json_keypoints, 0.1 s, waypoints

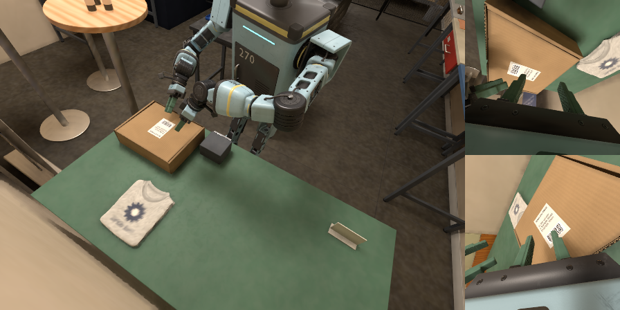R 454 -176 154, 74 32 -59, -13 -80 -59, 35. L 486 -25 210, 36 -34 -87, 83 54 13, 64. Base. Camera 831 541 900, -47 -36 -81, -71 69 10
{"right": {"points": [365.4, -214.7, 225.6, 457.8, -154.6, 170.7, 450.6, -198.4, 138.1]}, "left": {"points": [443.9, 16.5, 314.7, 521.7, -2.1, 215.8, 451.3, -47.3, 204.9]}, "base": [0.0, 0.0, 0.000]}

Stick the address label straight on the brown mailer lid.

{"right": {"points": [390.0, -206.5, 231.2, 474.5, -146.7, 164.6, 472.4, -196.1, 140.3]}, "left": {"points": [416.3, 55.0, 326.5, 499.5, 40.4, 227.8, 416.6, -13.3, 215.9]}, "base": [-0.2, 0.2, 0.000]}
